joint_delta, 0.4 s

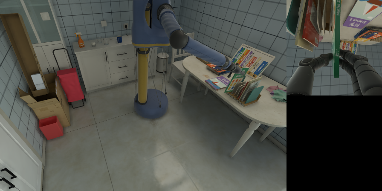R joints 67 89 -93 104 -5 15 -14, 759 -572 1043, 73 50 -46, -55 83 3, 4, tips 0 -13 175, 15 13 178, -15 13 178. Torso joints 818. Base. Camera -90 -1807 1754, -2 77 -64, 100 3 1

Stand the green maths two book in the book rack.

R437483455465708549502496t500520490i500482492m500484493 B500500500
